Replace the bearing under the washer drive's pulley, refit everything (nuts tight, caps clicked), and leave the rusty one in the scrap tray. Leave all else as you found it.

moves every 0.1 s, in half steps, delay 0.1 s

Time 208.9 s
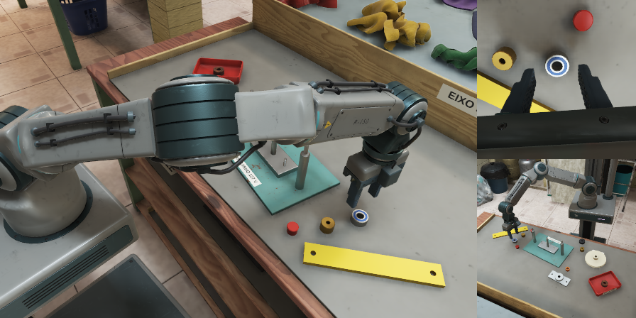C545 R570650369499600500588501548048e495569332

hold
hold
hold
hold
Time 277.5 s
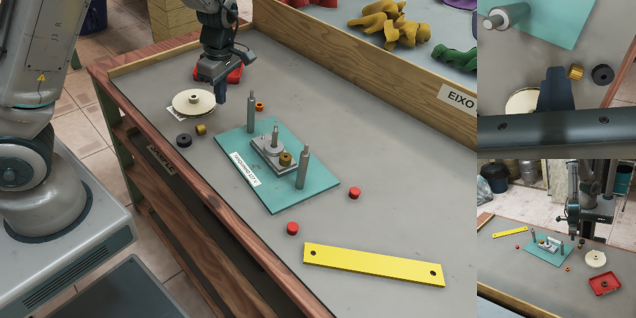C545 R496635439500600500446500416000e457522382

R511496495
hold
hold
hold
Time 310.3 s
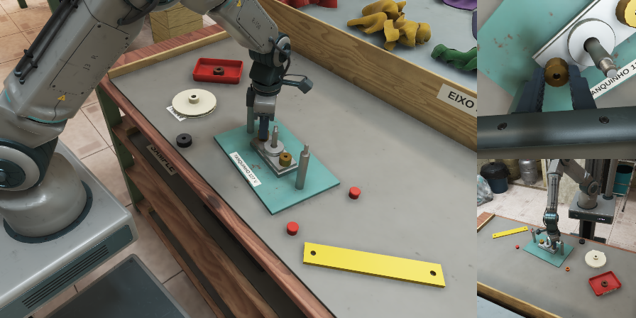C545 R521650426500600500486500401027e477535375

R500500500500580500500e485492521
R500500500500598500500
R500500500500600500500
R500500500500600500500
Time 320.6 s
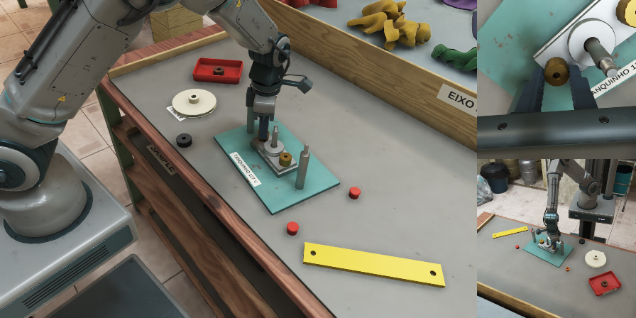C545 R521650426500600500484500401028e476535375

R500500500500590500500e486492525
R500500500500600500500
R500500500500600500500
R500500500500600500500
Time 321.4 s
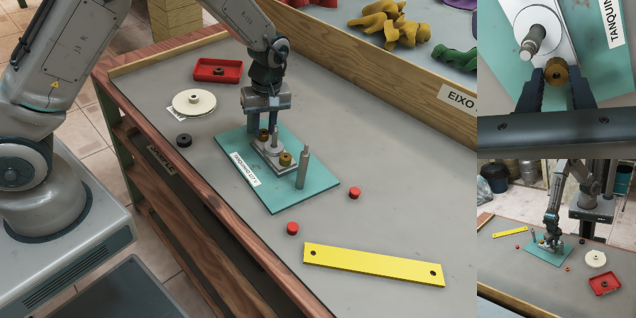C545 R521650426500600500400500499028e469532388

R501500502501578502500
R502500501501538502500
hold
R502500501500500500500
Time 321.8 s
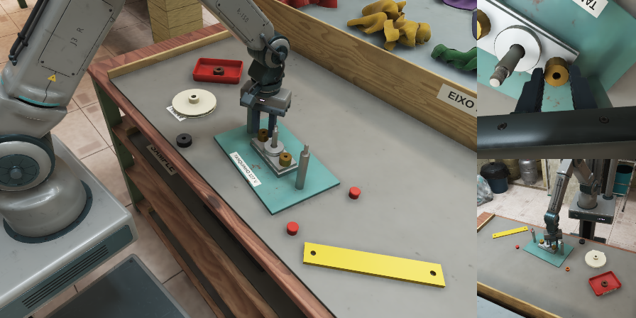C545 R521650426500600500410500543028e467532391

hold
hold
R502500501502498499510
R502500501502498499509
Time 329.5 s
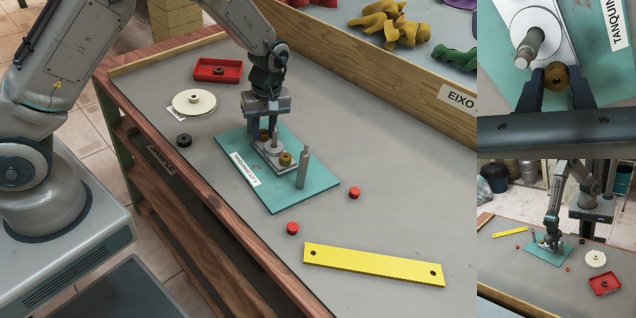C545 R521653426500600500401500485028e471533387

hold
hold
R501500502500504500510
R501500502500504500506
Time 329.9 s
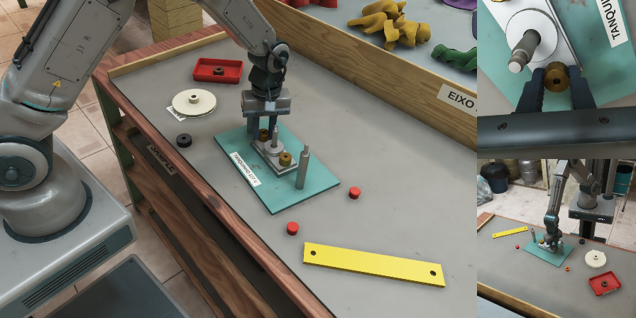C545 R521653426500600500401500490029e471533388

hold
hold
R500496500
R500478500
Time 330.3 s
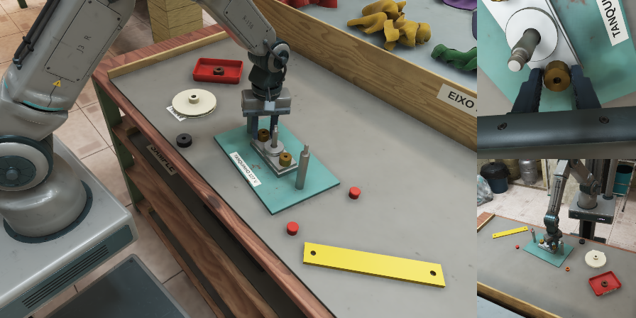C545 R521653426500600500400500491033e471533388

R500454500e482480482
R500426500e470470476
R500406500e460464476
R500396500
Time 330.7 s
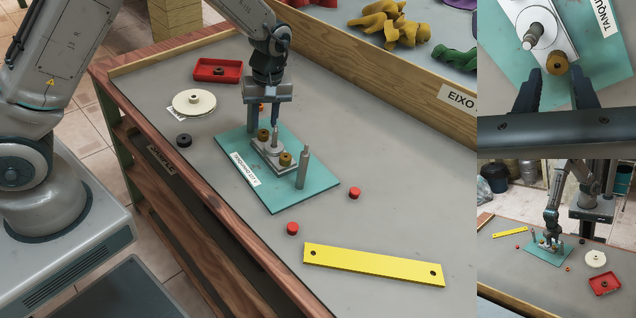C545 R521641426500600500400500491033e467530385

R498398501500500500500
R500410506
R501428516500498500505
R501460539500494500500
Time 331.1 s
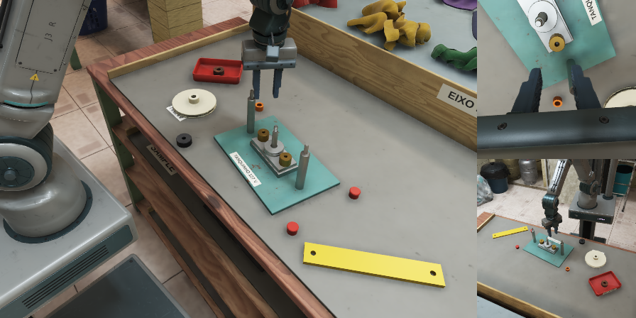C545 R521621427500600500400500491033e458523381

R499490561500492500500
R500518577498490501500
R501534587500488500500
R499542596500486500500e540544551
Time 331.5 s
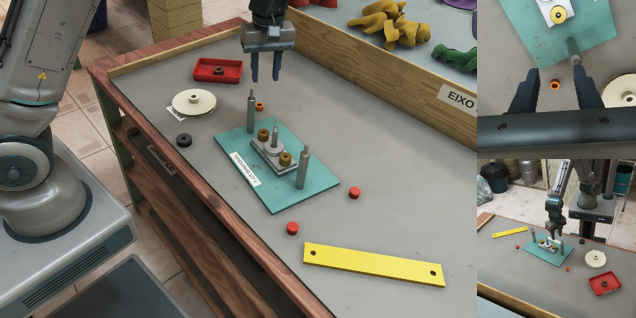C545 R521620441500600500401500485038e459525386

R498542599500486500500
R499544594500488500500
R499548582502488499500
R499562561502490499500
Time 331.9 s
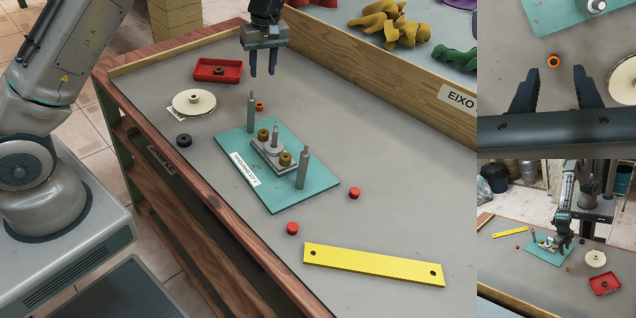C545 R521629461500600499403500475038e467535399

R501574539
R502584520500498500500
R500586508
R498572501
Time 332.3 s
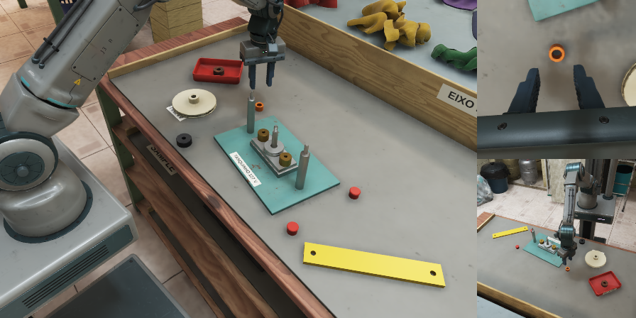C545 R521645469500600499404499471038e472545407

R499550498e516520504
R501524498
hold
hold
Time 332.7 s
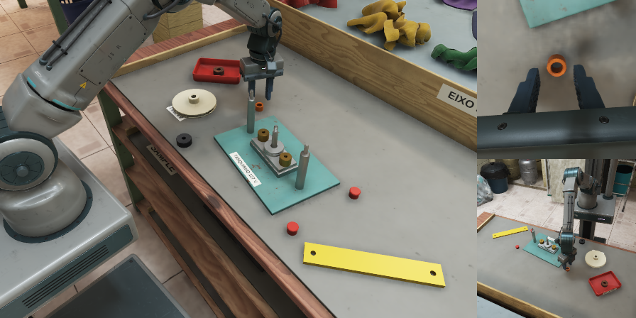C545 R521655468500600500404500472038e475550409

hold
hold
R501514502
R499528502
R500532500
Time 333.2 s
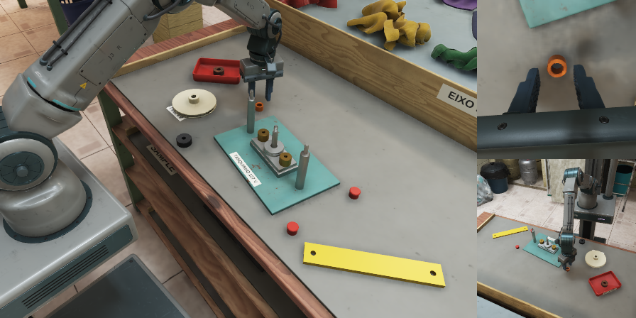C545 R521657469500600500404500471038e475550410

R499528498
R500522500
R500516500
R500508500
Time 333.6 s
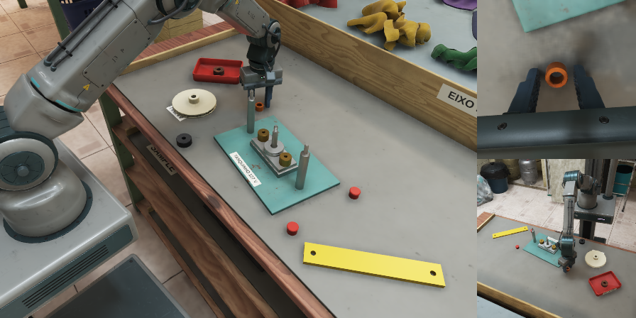C545 R521662469500600500404500471038e477554411

hold
R500500500
R500500500500500500462
hold
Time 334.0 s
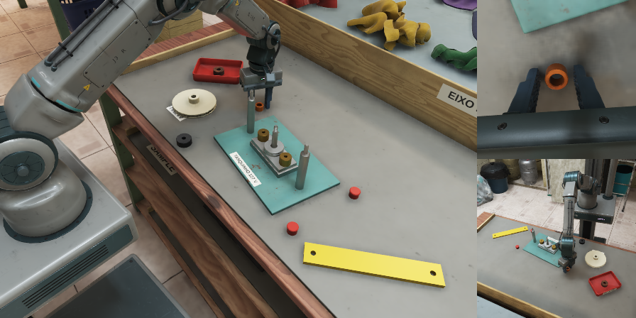C545 R521663469500600500404500471035e477554412

hold
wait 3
R500482500
R499460498
R500440494
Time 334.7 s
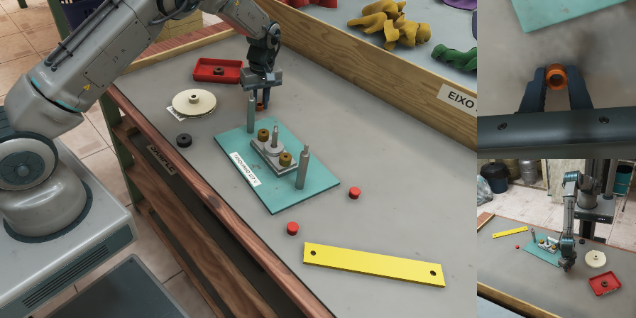C545 R521662469500600500404500471023e476553411

R502434487500498500500
R504440472500496500500
R507448452500494500500
R507452431500492500500e491456442
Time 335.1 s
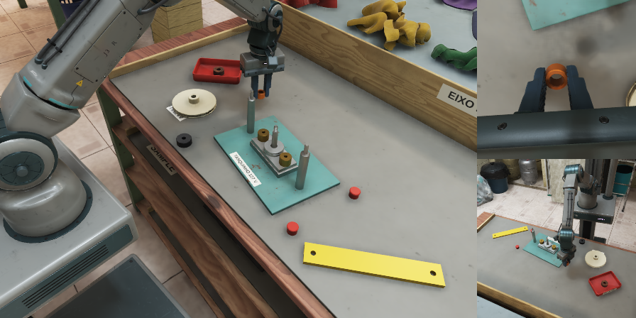C545 R521649466500600500405500470023e473546407

R509452416500492500500
R511450409500490500500
R511450409498490501500
R510450407498490501500
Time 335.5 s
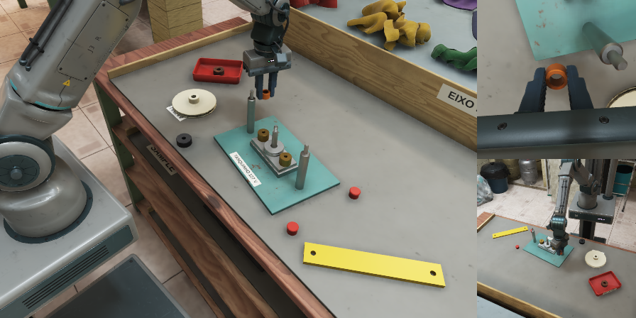C545 R523637446501600501407501463023e469533390

R510450407500490500500
R510450407500490500500
R510452414498490501500
R508462429499492502500
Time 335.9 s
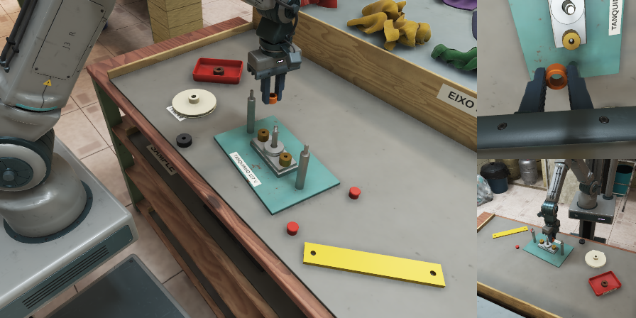C545 R525627429501600501410501457023e464527381

R506474444500494500500
R506496463500496500500e497494476
R502512479
R503514489
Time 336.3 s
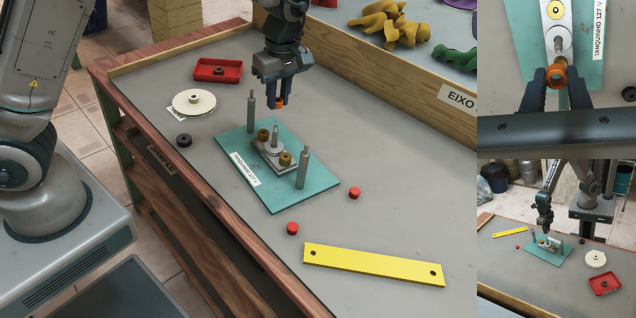C545 R527622417500600500412500453023e461523374

hold
hold
hold
R498520501500500500508
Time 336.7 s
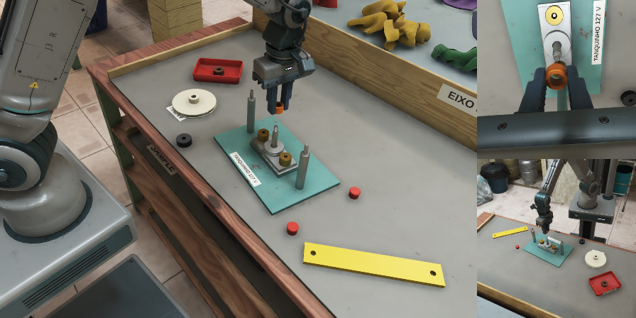C545 R527624415500600500412500453023e462524373

R498540501
R501548502
R501542502
R500532500
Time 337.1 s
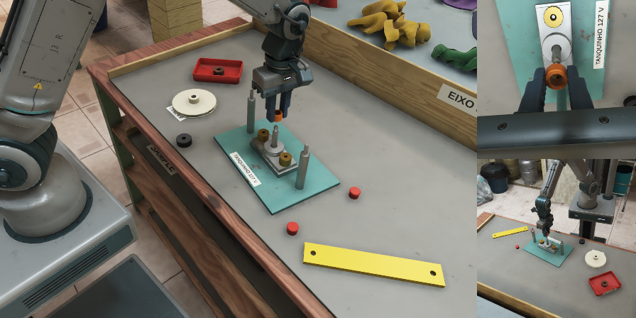C545 R527632415500600500412500453023e465526375

R500526500
R500522500
R500520500
R500520500
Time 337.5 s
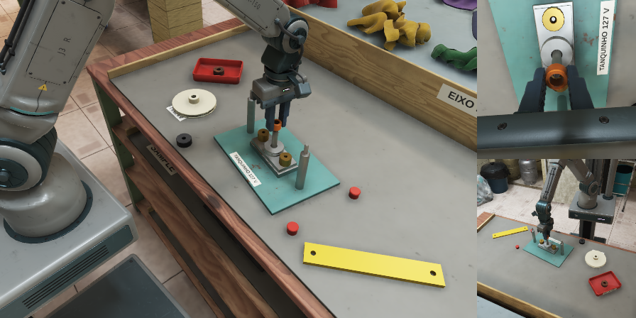C545 R527637415500600500412500453023e467528376

R500522500
R500528500
R500534500
R500540500
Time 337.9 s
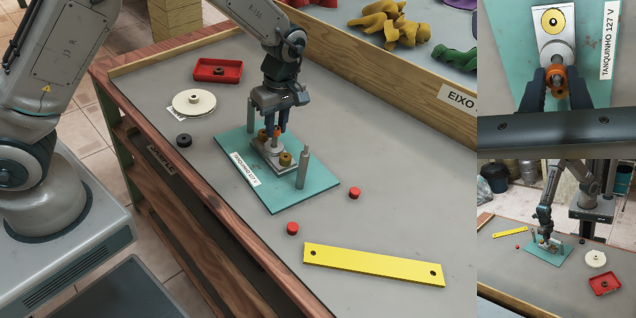C545 R527643415500600500412500453023e470530377

R500540500
R500532500
R500520500e512510499
R500510500
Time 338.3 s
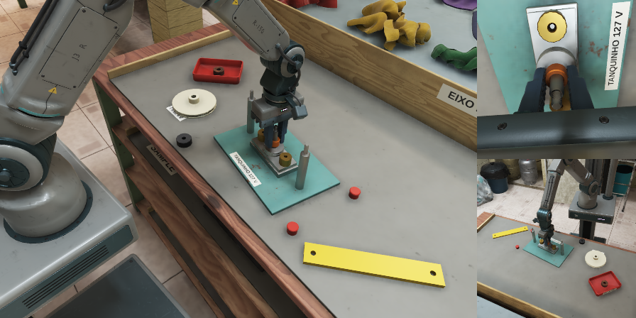C545 R527650415500600500412500453023e473533378

hold
hold
R500504500500500500510
R500504500500500500508
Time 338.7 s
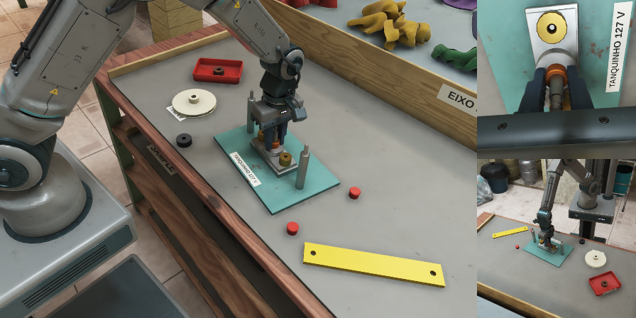C545 R527651415500600500412500453026e474533378

hold
hold
R500488500
R500466500
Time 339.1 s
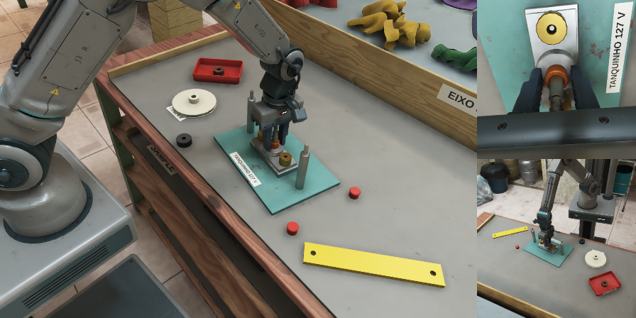C545 R527650415500600500412500453031e473533378

R500436500
R500410500
R500398500
R499396498
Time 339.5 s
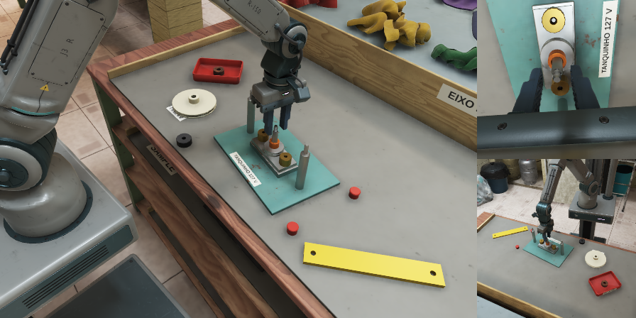C545 R527633415500600500412500453031e465526375

R495406504500496500500e463474486
R486420515500492500500e468480491
R473448529498486501513
R459480545498478501500
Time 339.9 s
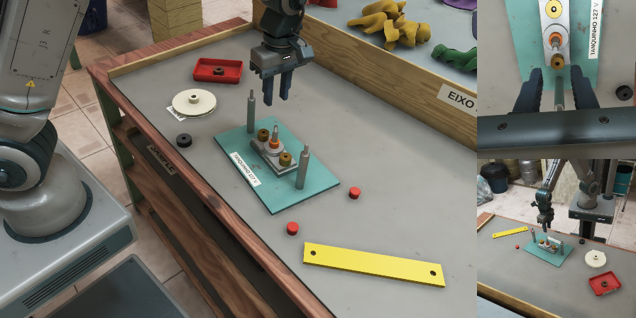C545 R525617417500600500414500449031e459522373

R445508560500470500500
R435522571500464500500
R429528577500460500500
R426530580501460502500
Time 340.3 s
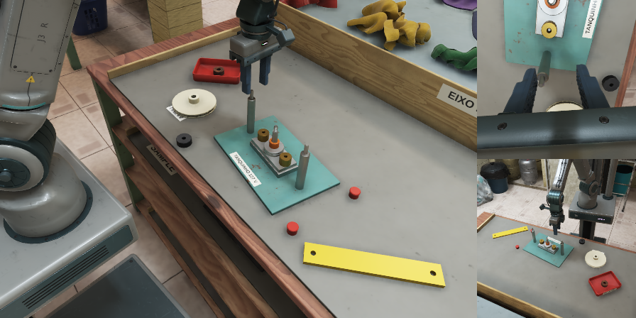C545 R513619431500600500428500430044e455520377

R426530580501460502500e504506526
R424528581500460500500e507510529
R426530580500460500500
R426530580500460500500
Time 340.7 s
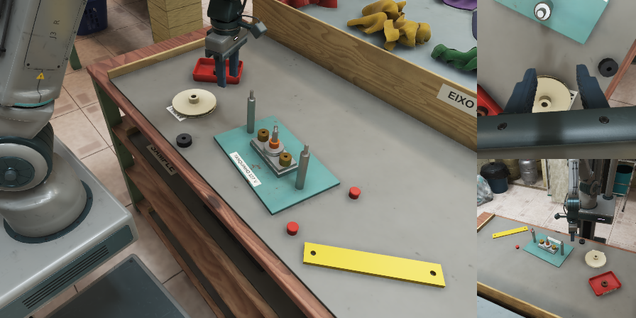C545 R496625448500600500452500412044e455522383

R425530578500460500500
R425528578502460499500
R432532572502464501500
R443538563500470500500e515528545
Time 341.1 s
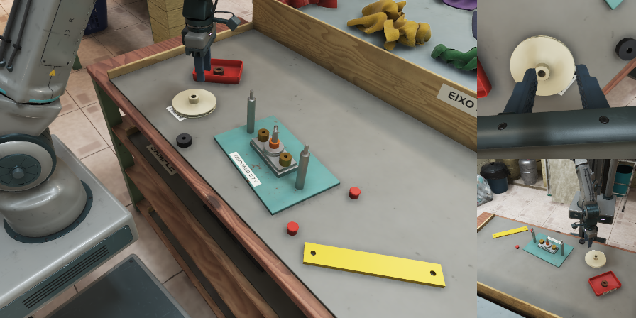C545 R479633467500600500483500401044e456527396

R459552545500476500500
R475568528500486500500
R487572512500494500500
R495560504
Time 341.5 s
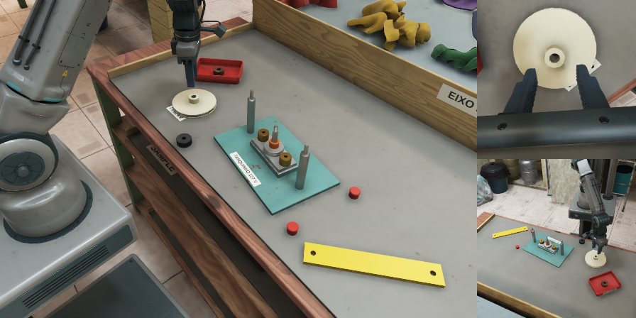C545 R472646474500600499495499400044e460534405

R500538500
hold
R500502500
hold
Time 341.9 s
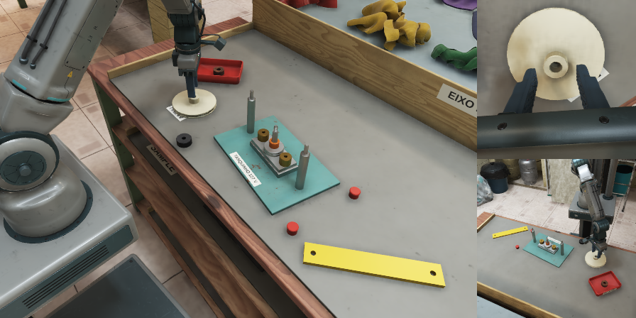C545 R472651474500600500495500400044e461536407

hold
hold
R501514502
R501528502
R501532502
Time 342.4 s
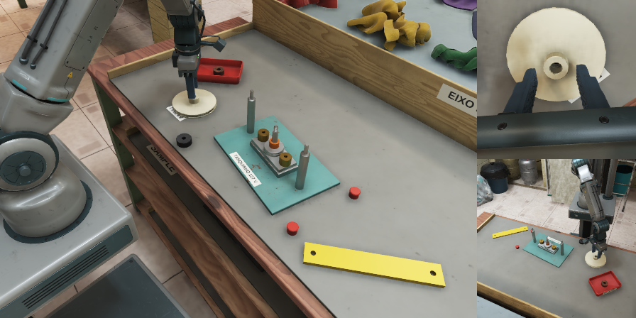C545 R472654474500600500495500400044e462537409

R500528500
R500522500
R500516500
R500508500
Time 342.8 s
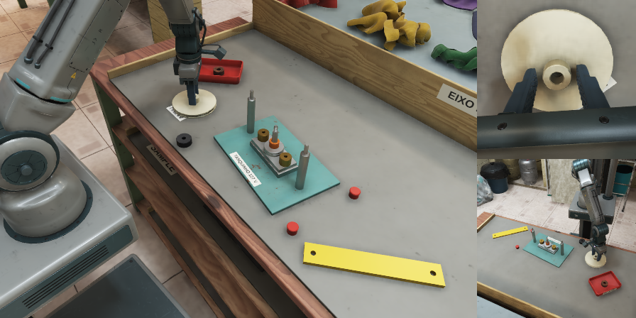C545 R472659474500600500495500400044e463540411

hold
hold
R502500499500500500460
R502500499500500500460
R500500500500500500460
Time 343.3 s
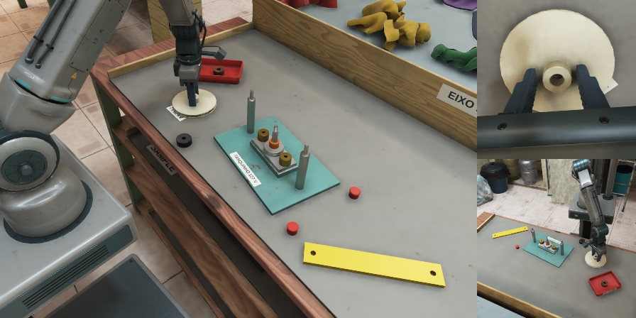C545 R473659474500600500495500400042e463540411

R500500500500500500490
R500500500501500502490
R500500500500500500490
hold
